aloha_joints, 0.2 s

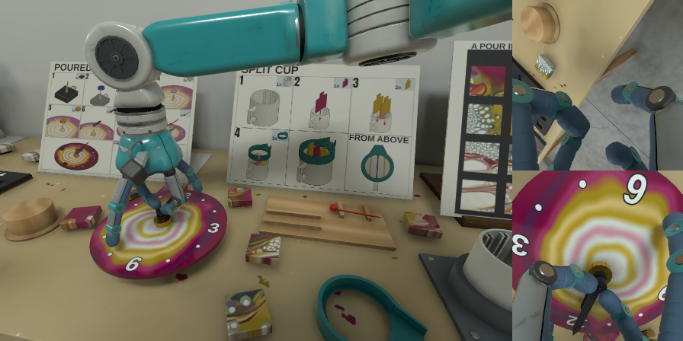R joints 71 29 -73 79 78 -83 38, 492 -102 931, -1 0 -100, 91 41 -1, 7, tips 0 -10 112, 77 0 121, 0 11 111, -77 0 121. L joints 36 37 -31 120 36 -98 87, 481 203 1005, 50 -9 -86, -74 -57 -36, 32, tips 0 26 122, 19 0 91, 0 -20 123, -19 0 91. Torso joints 534. Base. Head -34 27. Camera 153 -50 1158, 74 -49 -45, -55 -83 0
[0.622, 0.645, -0.536, 2.090, 0.621, -1.711, 1.518, 0.26, 0.000, 0.026, 0.122, 0.019, 0.000, 0.091, 0.000, -0.020, 0.123, -0.019, 0.000, 0.091, 1.242, 0.509, -1.271, 1.371, 1.353, -1.457, 0.664, 0.06, 0.000, -0.010, 0.112, 0.077, 0.000, 0.121, 0.000, 0.011, 0.111, -0.077, 0.000, 0.121, 0.534, 0.000, 0.000, 0.000, -0.585, 0.471]

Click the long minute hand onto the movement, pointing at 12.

[0.623, 0.644, -0.536, 2.088, 0.621, -1.711, 1.517, 0.25, 0.000, 0.025, 0.122, 0.020, 0.000, 0.091, 0.000, -0.020, 0.122, -0.020, 0.000, 0.091, 1.237, 0.506, -1.273, 1.364, 1.349, -1.452, 0.659, 0.00, 0.000, -0.005, 0.108, 0.077, 0.000, 0.121, 0.000, 0.004, 0.107, -0.077, 0.000, 0.121, 0.534, 0.000, 0.000, 0.000, -0.584, 0.471]
